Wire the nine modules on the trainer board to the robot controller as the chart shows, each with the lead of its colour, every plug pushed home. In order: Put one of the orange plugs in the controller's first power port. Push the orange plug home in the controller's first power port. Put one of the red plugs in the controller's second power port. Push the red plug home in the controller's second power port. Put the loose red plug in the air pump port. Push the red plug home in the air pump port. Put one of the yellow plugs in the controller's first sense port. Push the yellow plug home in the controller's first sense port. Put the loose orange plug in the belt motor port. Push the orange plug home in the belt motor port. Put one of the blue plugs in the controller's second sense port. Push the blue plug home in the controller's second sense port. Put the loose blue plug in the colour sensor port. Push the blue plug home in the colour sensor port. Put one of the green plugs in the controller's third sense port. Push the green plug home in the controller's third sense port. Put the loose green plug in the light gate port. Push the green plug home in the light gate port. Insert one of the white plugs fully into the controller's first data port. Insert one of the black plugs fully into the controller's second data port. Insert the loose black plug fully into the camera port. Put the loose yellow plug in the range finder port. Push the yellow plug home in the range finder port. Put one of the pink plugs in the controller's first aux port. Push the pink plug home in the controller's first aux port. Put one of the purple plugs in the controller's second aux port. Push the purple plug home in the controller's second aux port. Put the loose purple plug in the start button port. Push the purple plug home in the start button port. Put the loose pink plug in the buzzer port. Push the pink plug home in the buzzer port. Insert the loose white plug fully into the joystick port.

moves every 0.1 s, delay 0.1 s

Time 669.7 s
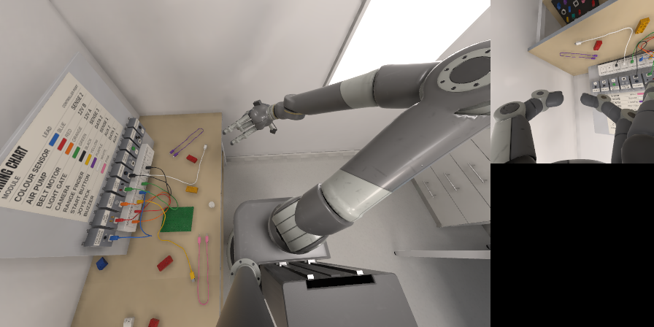C562 R493648387428561533453491412028t500473658i530625657m500524660r470625657e585541303 E496562

B544500499
B553500499
B558500499
B559500500
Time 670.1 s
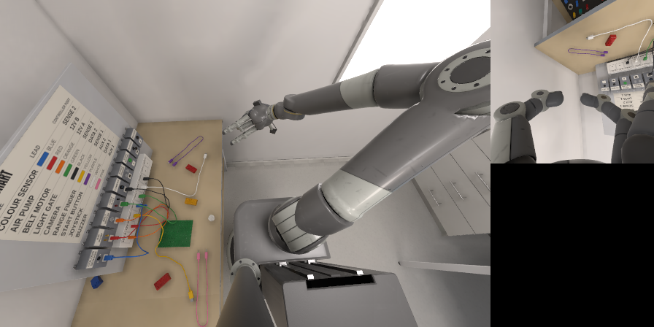C562 R494648387428561533453491412028t500473658i530625657m500524660r470625657e586541300 E496562

B557500500
B552500500
B543500501
B532500501
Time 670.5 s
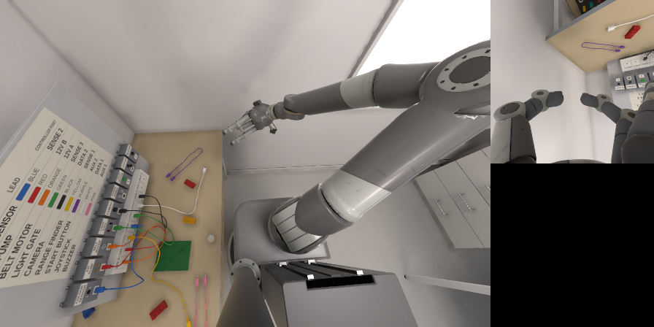C562 R494649387428562532453491412028t500473658i530625657m500524660r470625657e585541300 E496562

B518500500
B506500502
B500500509
B499500519
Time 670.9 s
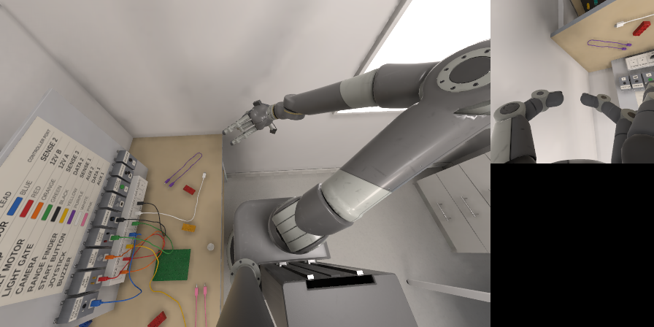C562 R494649387428561532453491412028t500473658i530625657m500524660r470625657e585541303 E496562

B499500529
B500500537
B500500545
R499500500 B500500552
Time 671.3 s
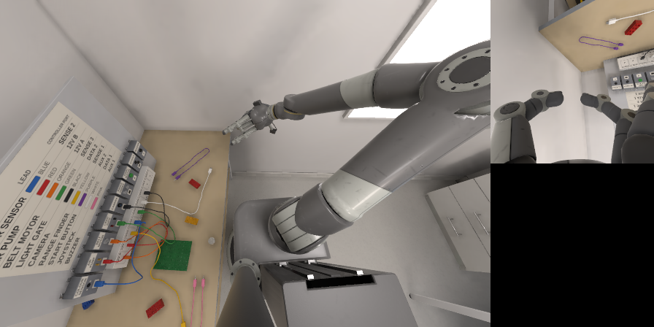C562 R494649387428561532453491412028t500473658i530625657m500524660r470625657e586541302 E496562

B500500559
B500500565
R499500499500499500500 B499500570
B499500573
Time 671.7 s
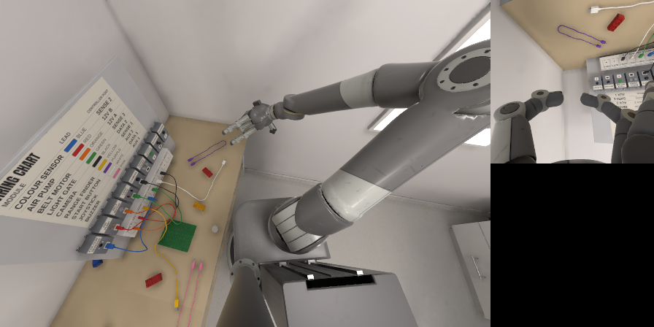C562 R493649387428561532453491412028t500473658i530625657m500524660r470625657e587541302 E496562

B500500577
B500500579
B500500580
B500500579
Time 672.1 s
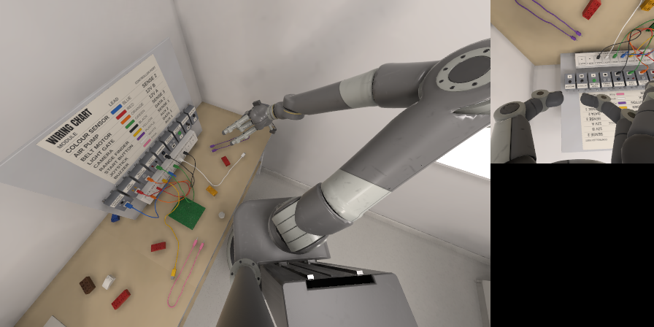C562 R493649386428561532454491412028t500473658i530625657m500524660r470625657e587541302 E496562

R500499500 B500500578
B500500575
B500500572
B500500568
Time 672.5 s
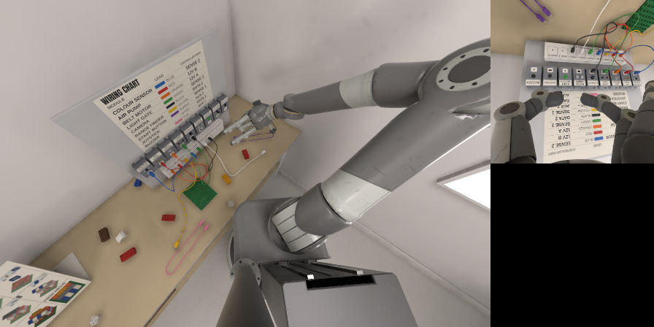C562 R493649387428562532454491412028t500473658i530625657m500524660r470625657e586541302 E496562

B500500562
B500500555
R501500500 B499500548
B499500540
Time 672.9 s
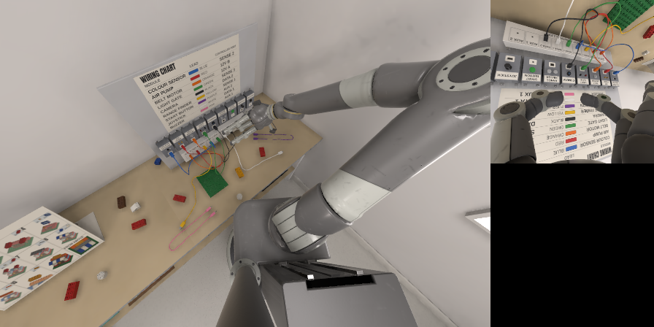C562 R493649387428562532454491412028t500473658i530625657m500524660r470625657e586541302 E496562

B500500531
R501500500 B500500522
R501500501 B500500513
R502500500500501500500
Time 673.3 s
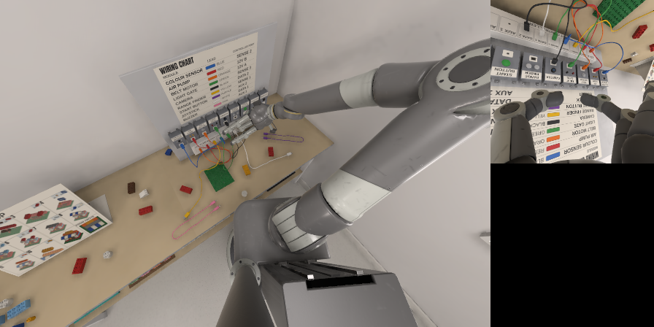C562 R493649387428562532454491412028t500473658i530625657m500524660r470625657e585541303 E496562

R501500500
hold
hold
E504500
E524500
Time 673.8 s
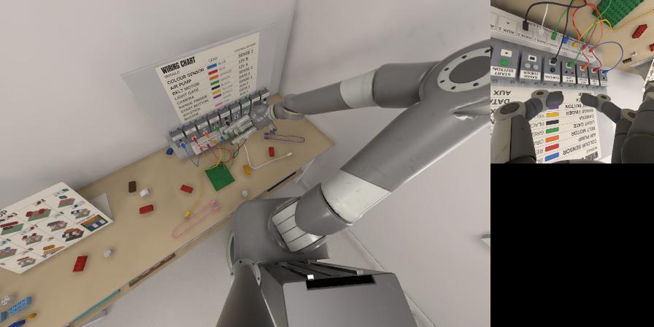C562 R494649387428562533453491412028t500473658i530625657m500524660r470625657e585541303 E496562

E555500
E587500
E607500
E609500
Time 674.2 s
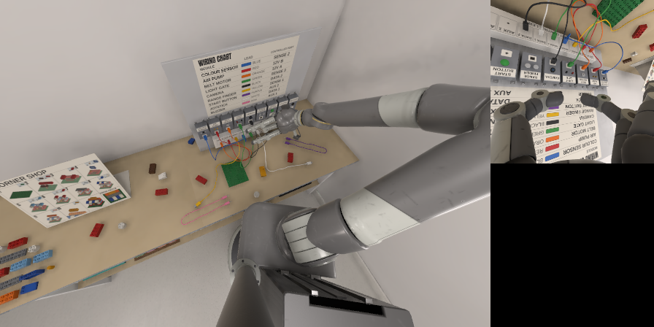C562 R532649383439562549432491427028t500473658i530625657m500524660r470625657e600541280 E510562

E591500
E559500
hold
hold
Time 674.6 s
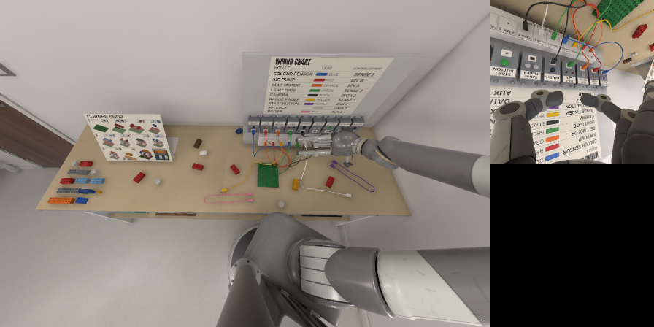C562 R584649361461562568410491456028t500473658i530625657m500524660r470625657e610541240 E532562

R499500500
hold
hold
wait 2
Re494495505
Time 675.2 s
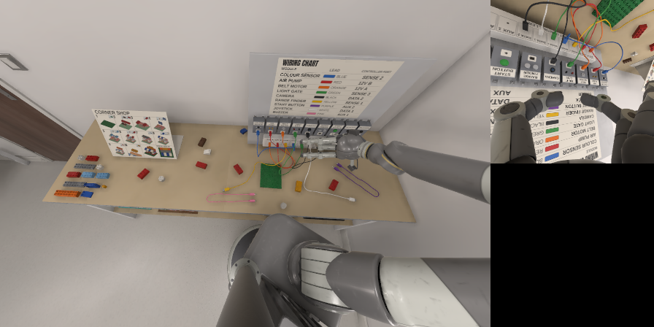C562 R587649359462562569410491458028t500473658i530625657m500524660r470625657e610541238 E533562

Re487490510
Re484488513
Re483489514
Re482489514
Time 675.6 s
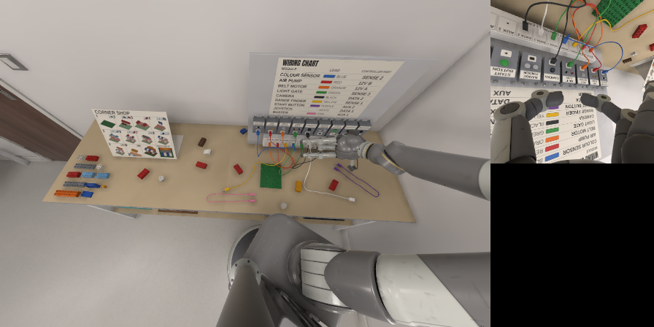C562 R587649359462562569409491458028t500473658i530625657m500524660r470625657e605537241 E533562

Re482490515
Re482490515
Re482491515
Re483493514
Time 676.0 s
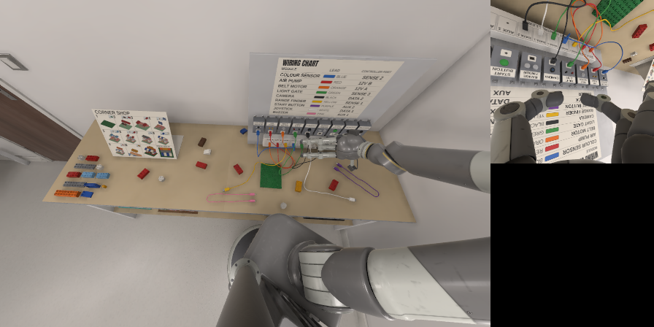C562 R587649359462561569410491458028t500473658i530625657m500524660r470625657e597533247 E533562

Re483494513
Re484494513
Re487495511
hold
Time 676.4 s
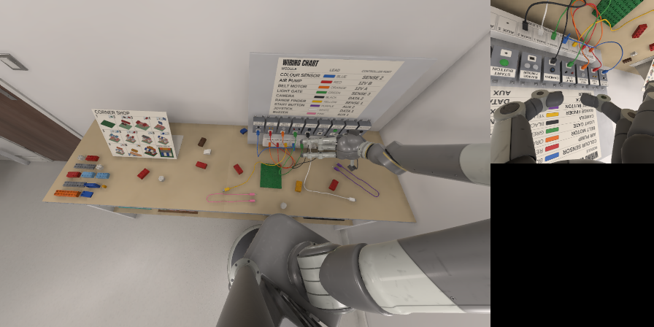C562 R587649359462561569410491458028t500473658i530625657m500524660r470625657e590530253 E533562

hold
hold
hold
R493503497499497499500
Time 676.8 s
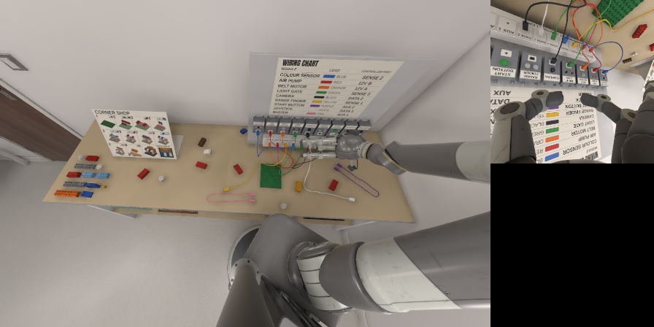C562 R587649359462561569410491458028t500473658i530625657m500524660r470625657e588529255 E533562

R485506492498492499500
R473511486497487498500
R461517481496482497500
R451521476495476496500
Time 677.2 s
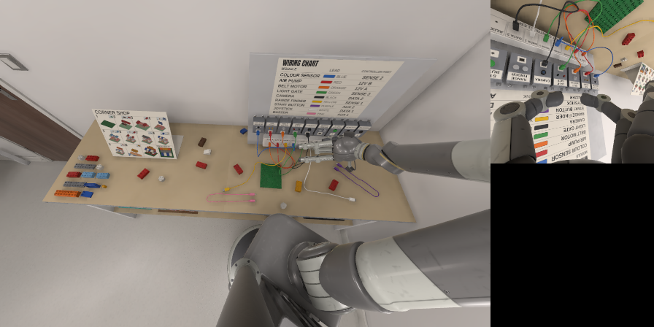C562 R580652356456564563415492449028t500473658i530625657m500524660r470625657e588529256 E533562

R445523473495473496500
R442525471495472495500
R442525472495472494500
R442524476496472493500
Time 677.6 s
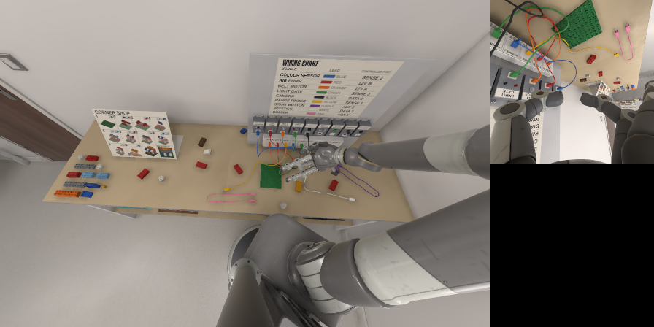C562 R556662343441571538440492420028t500473658i530625657m500524660r470625657e587531263 E533562

R443524479496472493500
R446523486497473493500e491512536
R449522494498475493500e489514538
R452520499499477493500e481515540
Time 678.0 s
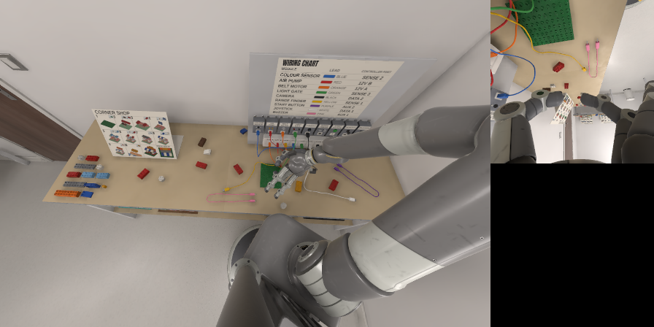C562 R531673334438578508478493403028t500473658i530625657m500524660r470625657e584535277 E533562

R453520502500477494500e472514541
R454520503501477494500e466515540
R453520504501477494500e461516537
R452520504502478493500e457517534
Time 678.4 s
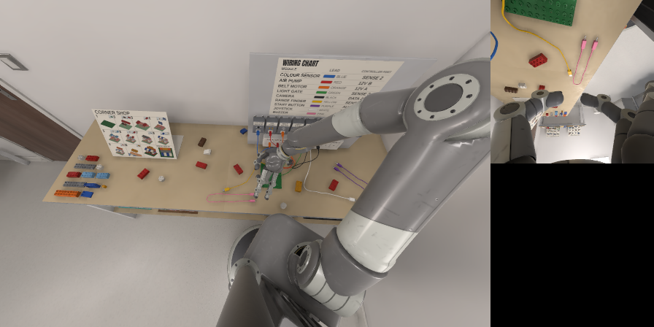C562 R510683333447584487513493401028t500473658i530625657m500524660r470625657e573542295 E533562

R453523503502479494500e455520531
R455527501503480495500e455523528
R464528499503485496500e457520521
R474526498502490497500e460515514
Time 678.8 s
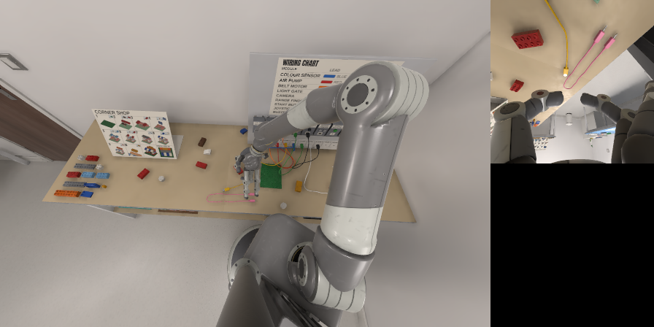C562 R490693334461588473545493411028t500473658i530625657m500524660r470625657e554551310 E533562

R485520497e471511508
R493515497e484507504
R498508499501500500500
hold
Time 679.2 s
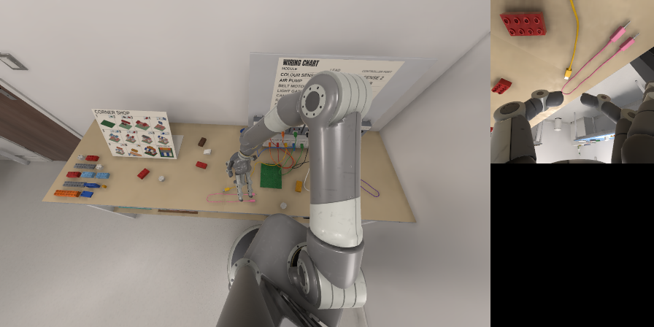C562 R482703333466589471553493416028t500473658i530625657m500524660r470625657e542557315 E533562

hold
R500499499
hold
hold
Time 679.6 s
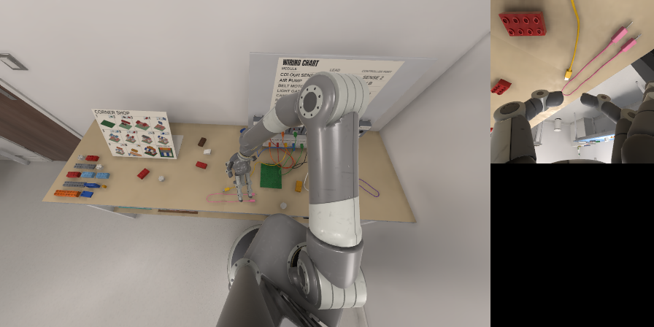C562 R482703333466590471553493416028t500473658i530625657m500524660r470625657e541557315 E533562

R500499500
hold
hold
R499505499
R497511498e491506504
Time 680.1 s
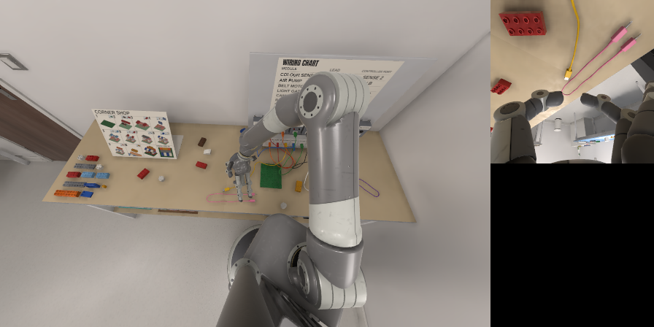C562 R482703333466590472553493416028t500473658i530625657m500524660r470625657e541557315 E533562

R495520496500498500500e482512507
R492528496e477518509
R491535495501497500500e475523511
R490537494501497500500e474525510
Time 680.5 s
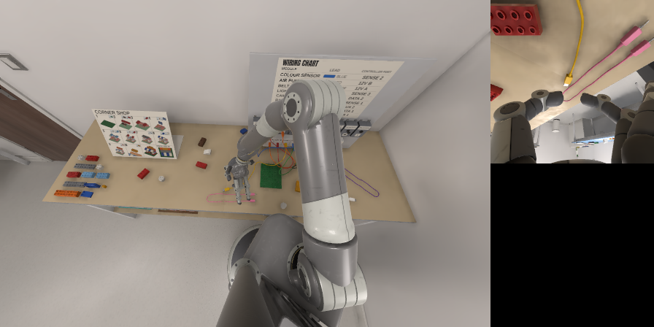C562 R479714332467590470555493417028t500473658i530625657m500524660r470625657e534563318 E533562

R490532494500498500500e477524508
R492526494500499500500e484521507
R494518496501499500500
R496510496
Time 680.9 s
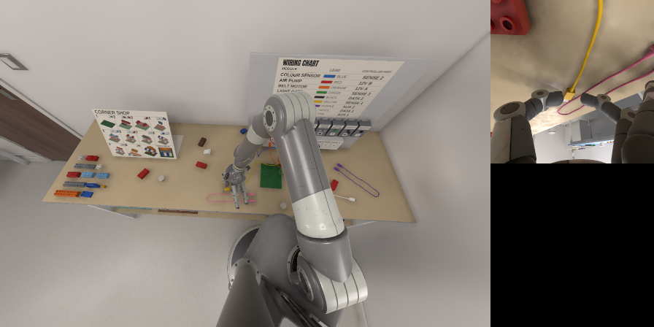C562 R475727329468589469558493419028t500473658i530625657m500524660r470625657e525574322 E533562

R497505498
R499503499
hold
hold
Rt500503501m500496500
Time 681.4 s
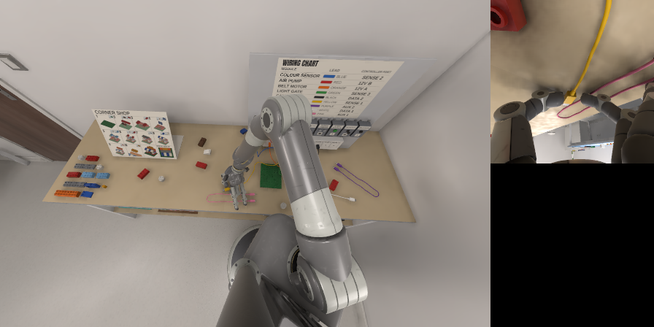C562 R474729329468590470558494419027t500474657i530625656m500524660r470625657e524576323 E533562

Rt500504501
Rm500496501
Rt500503501m500495501
Rt500503501m500495500
Rm500494500
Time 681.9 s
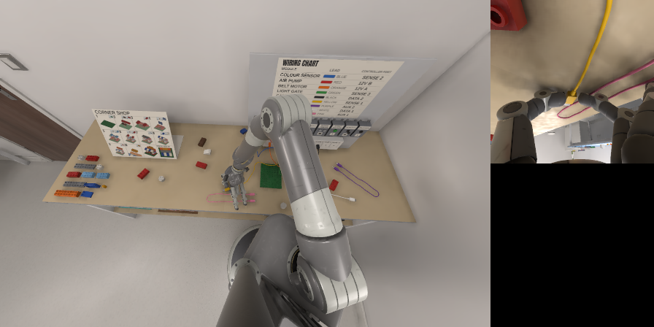C562 R474729329468590470558494419018t500478657i530625656m500519661r470625657e523576323 E533562

Rt500498500m500499499
Rt500504497i500496503m500490494r500498502
Rt500511494i500493506m500480488r500494505
Rt500516492i500493506m500475484r500492506
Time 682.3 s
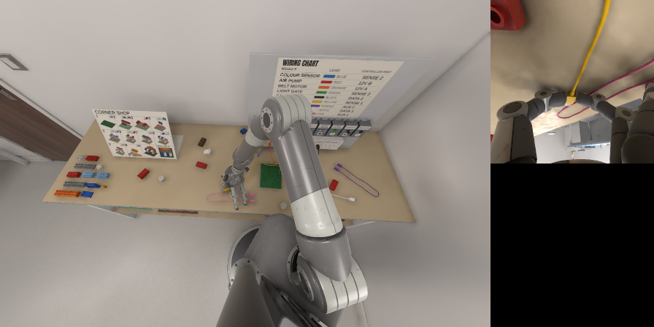C562 R474729328468590470558494419014t500478657i530625657m500516659r470625657e523576323 E533562

Ri500493506m500478486r500492506
Rt500517491i500492506m500476486r500492506
Rr500492505
Ri500492506m500474484r500492505
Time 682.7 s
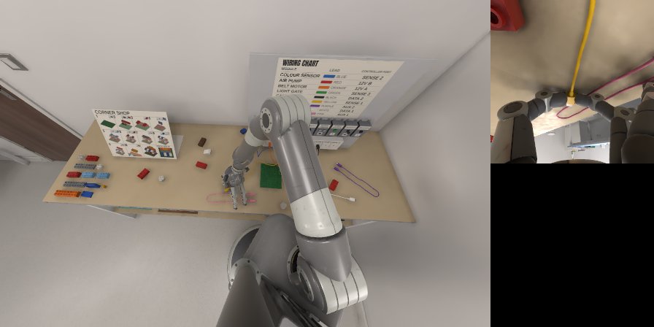C562 R474729328468590469558493419011t500480657i530622659m500514659r470615665e523576322 E533562

Rt500517491m500474483r500492505
R499502500i500492506r500492505
Rr500492505
R499500500m500473483r500491504
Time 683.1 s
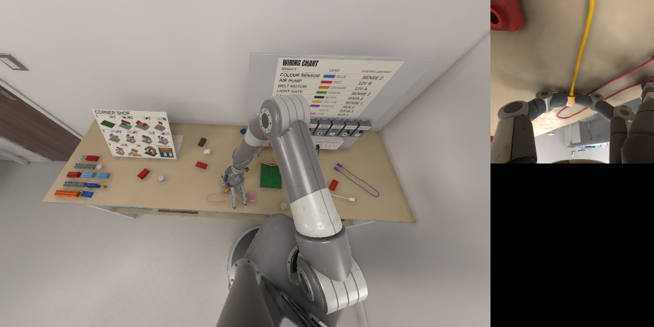C562 R474729328469590469558493419010t500480657i530621660m500514659r470605671e522576322 E533562

R500497500
R500492500t500518490i500492506r500495502
R500488500i500492506
R500485500t500517491i500492505m500474484
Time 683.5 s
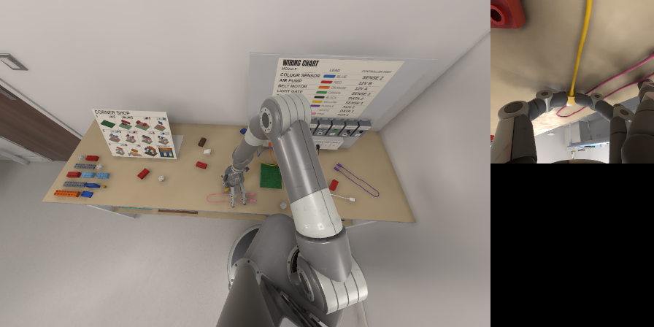C562 R474727328468590469558493419010t500480657i530615664m500514660r470596676e523574321 E533562

R500483500t500513493i500492505m500479488r500497502
R500483500t500510495i500492505m500484491r500495502
R500486499t500509496i500492505m500486493r500497501
R500491499i500492504r500500499
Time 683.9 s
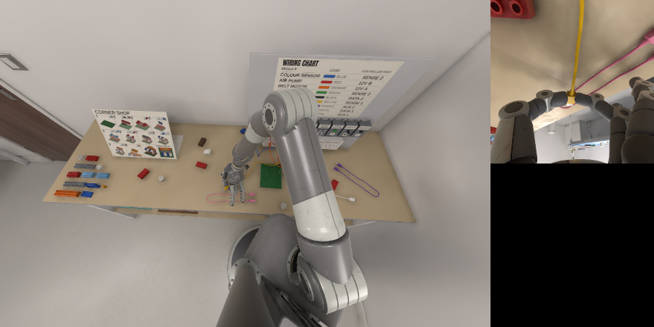C562 R474720328468590470558494419010t500480658i530606670m500514660r470592677e524568319 E533562

R500497500i500491504r500503499
hold
hold
hold
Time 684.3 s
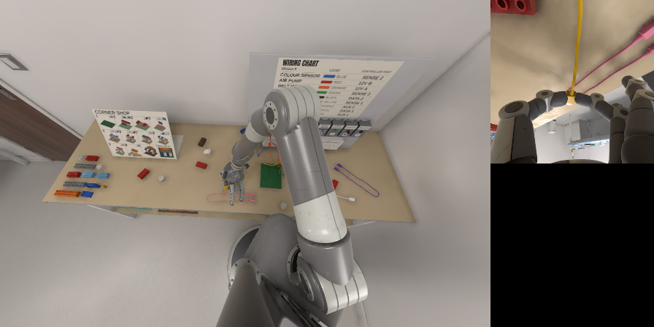C562 R474718328468590470558493419011t500480658i530595675m500514660r470594677e524567318 E533562

hold
hold
R500501501
hold
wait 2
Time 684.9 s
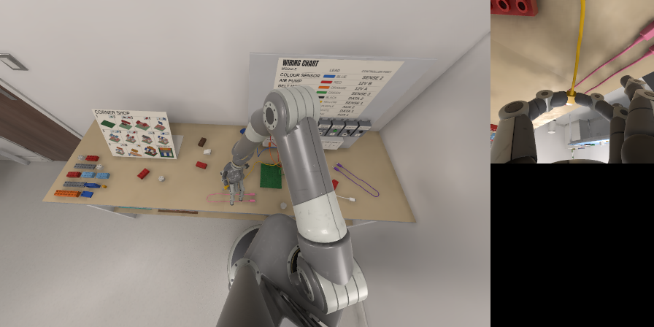C562 R474719328468590470558493419011t500480658i530595676m500514660r470594677e524567318 E533562

Ri500512494r500515492
Ri500516491r500516491
Ri500516491r500516491
Ri500515490r500515489
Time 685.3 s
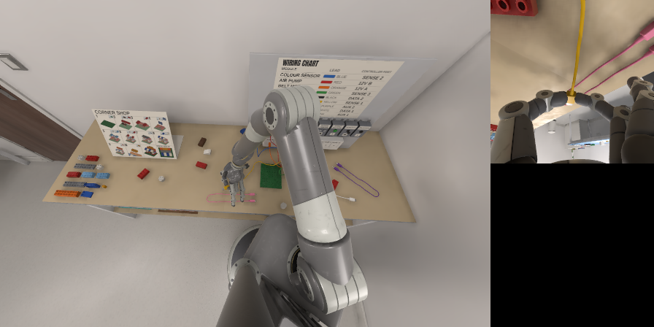C562 R474719328468590470558493419011t500480658i530607669m500514660r470607670e524567318 E533562

Ri500512491r500515489
Ri500510492r500512491
Ri500507495r500507494
Rr500503497
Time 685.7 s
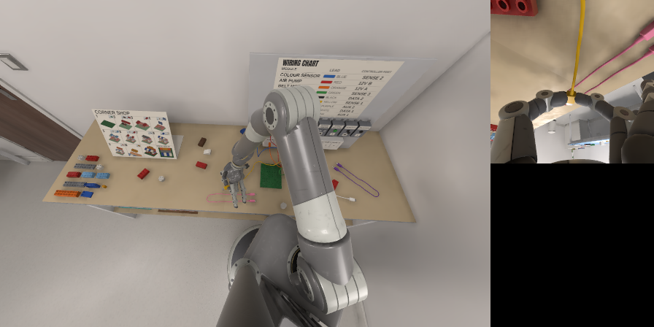C562 R474719328468590470558493419011t500480658i530622659m500514660r470625657e524567318 E533562

hold
hold
R503494502500501500500
R507487505500503500500
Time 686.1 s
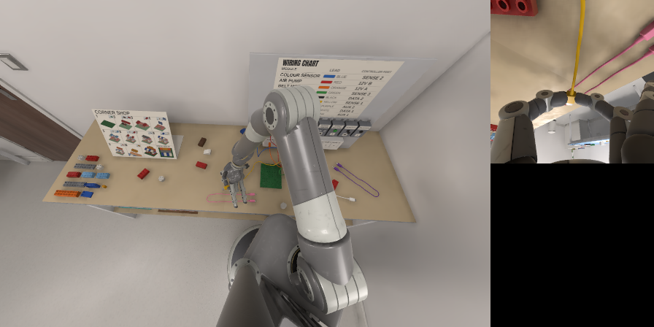C562 R474718328468590470558493419011t500480658i530625657m500514660r470622659e524567318 E533562

R512478510500506500500
R516470513500508500500
R519463517500510500500
R521458519500512500500e522470481
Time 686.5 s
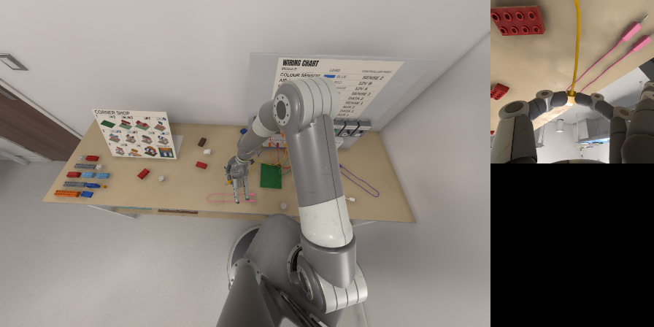C562 R480707333465590474549494413011t500480658i530624657m500514660r470622659e528559314 E533562

R525456519500513500500
R528458518499513500500
R533462516499516500500
R539466514500519500500
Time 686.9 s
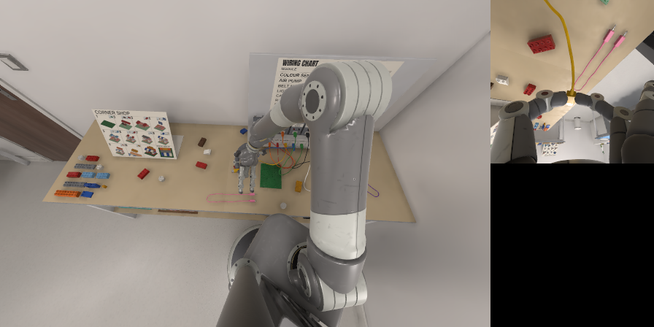C562 R491689342460590482530494405011t500480658i530624657m500514660r470622659e537546304 E533562

R546470510500522501500
R552473508500525500500
R554475507500526500500
R554475507500526500500
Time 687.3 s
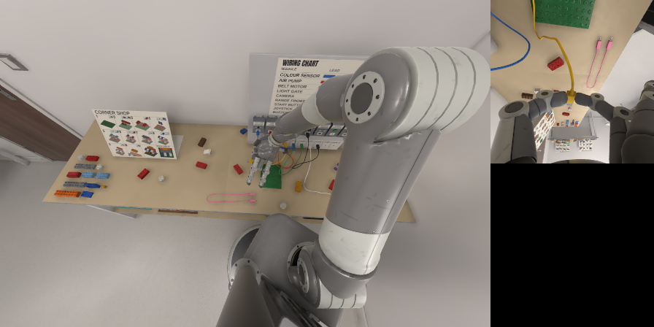C562 R512675347456590497494494400011t500480658i530624657m500514660r470622659e547535292 E533562

R555476507500527500500
R555477507500527499500
R554482508500526499500
R554488510500525500500
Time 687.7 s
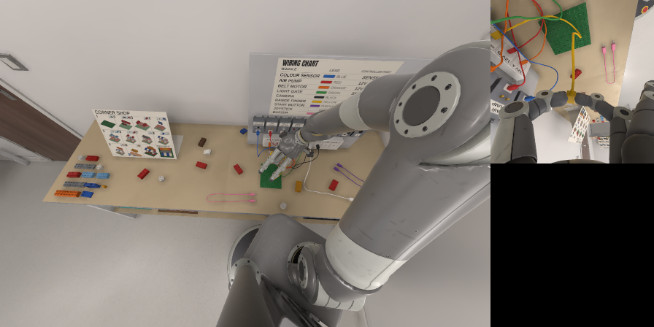C562 R536665351459590516454495411011t500480658i530624657m500514660r470622659e553528278 E533562

R555498514500524500500
R556506516499524499500
R555513518499524499500
R554517519500523499500
